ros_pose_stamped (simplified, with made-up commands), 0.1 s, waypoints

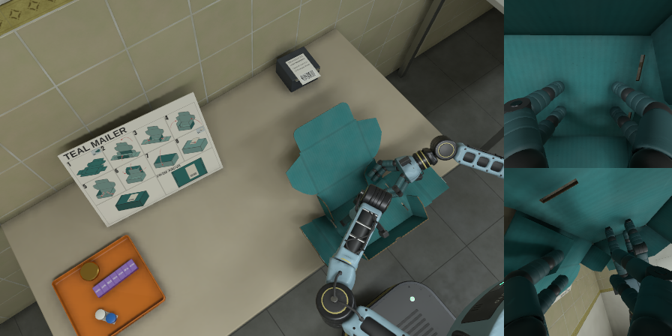R 518 -66 68, 18 86 -48, -90 34 28, 57, tips 18 -37 131, 19 37 131, -19 37 131, -19 -35 130. L 468 48 17, 0 0 -100, 5 100 0, 56, tips 19 36 131, 19 -36 131, -19 -37 131, -19 38 131. Base. Camera 344 538 1331, 33 -23 -92, -58 -81 -1
right_pose: {position: {x: 0.5181, y: -0.0663, z: 0.0676}, orientation: {x: -0.430, y: 0.746, z: 0.380, w: 0.338}}
right_gripper: {position: 0.0571}
right_thumb: {thumb_x: 0.0185, thumb_y: -0.0365, thumb_z: 0.1309}
right_index: {index_x: 0.0186, index_y: 0.0368, index_z: 0.1312}
right_middle: {middle_x: -0.0186, middle_y: 0.0370, middle_z: 0.1312}
right_ring: {ring_x: -0.0186, ring_y: -0.0347, ring_z: 0.1305}
left_pose: {position: {x: 0.4682, y: 0.0482, z: 0.0173}, orientation: {x: 0.025, y: 1.000, z: -0.002, w: 0.001}}
left_gripper: {position: 0.0562}
left_thumb: {thumb_x: 0.0186, thumb_y: 0.0360, thumb_z: 0.1310}
left_index: {index_x: 0.0186, index_y: -0.0365, index_z: 0.1314}
left_middle: {middle_x: -0.0186, middle_y: -0.0369, middle_z: 0.1314}
left_ring: {ring_x: -0.0186, ring_y: 0.0376, ring_z: 0.1311}
base: {forward: 0.0000, left: 0.0000, turn_left: 0.000}

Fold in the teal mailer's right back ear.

right_pose: {position: {x: 0.5123, y: -0.0745, z: 0.0776}, orientation: {x: -0.428, y: 0.747, z: 0.379, w: 0.339}}
right_gripper: {position: 0.0578}
right_thumb: {thumb_x: 0.0185, thumb_y: -0.0367, thumb_z: 0.1318}
right_index: {index_x: 0.0186, index_y: 0.0371, index_z: 0.1314}
right_middle: {middle_x: -0.0186, middle_y: 0.0378, middle_z: 0.1311}
right_ring: {ring_x: -0.0186, ring_y: -0.0368, ring_z: 0.1305}
left_pose: {position: {x: 0.4665, y: 0.0494, z: 0.0053}, orientation: {x: 0.026, y: 1.000, z: -0.006, w: 0.002}}
left_gripper: {position: 0.0650}
left_thumb: {thumb_x: 0.0186, thumb_y: 0.0365, thumb_z: 0.1315}
left_index: {index_x: 0.0186, index_y: -0.0436, index_z: 0.1322}
left_middle: {middle_x: -0.0186, middle_y: -0.0348, middle_z: 0.1310}
left_ring: {ring_x: -0.0186, ring_y: 0.0371, ring_z: 0.1312}
base: {forward: -0.0001, left: 0.0006, turn_left: 0.000}
